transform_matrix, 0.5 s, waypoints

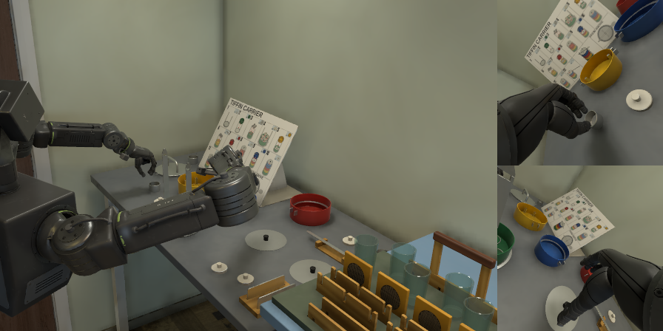R 623 -220 159, 20 4 -98, 96 20 21, 81, tips 13 -10 103, 18 89 104, 3 90 105, -11 90 102, -24 88 86. L 727 233 82, 18 5 -98, -91 39 -14, 12, tips 13 -27 104, 20 -52 105, 6 -52 105, -9 -34 55, -18 -33 50. Base. Camera -535 -978 820, 78 49 -38, 54 -84 2
right matrix: -0.208 0.957 0.202 0.623 0.978 0.204 0.042 -0.220 -0.001 0.206 -0.978 0.159; gripper: 0.081; thumb: 0.013 -0.010 0.103; index: 0.018 0.089 0.104; middle: 0.003 0.090 0.105; ring: -0.011 0.090 0.102; little: -0.024 0.088 0.086
left matrix: -0.375 -0.910 0.177 0.727 -0.920 0.389 0.052 0.233 -0.116 -0.143 -0.983 0.082; gripper: 0.012; thumb: 0.013 -0.027 0.104; index: 0.020 -0.052 0.105; middle: 0.006 -0.052 0.105; ring: -0.009 -0.034 0.055; little: -0.018 -0.033 0.050
base: 0.000 0.000 0.000

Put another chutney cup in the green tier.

right matrix: -0.203 0.958 0.203 0.623 0.979 0.199 0.041 -0.221 -0.001 0.207 -0.978 0.159
left matrix: -0.369 -0.909 0.195 0.748 -0.920 0.387 0.066 0.243 -0.136 -0.155 -0.979 0.056; gripper: 0.011; thumb: 0.013 -0.028 0.104; middle: 0.006 -0.051 0.105; little: -0.018 -0.033 0.049
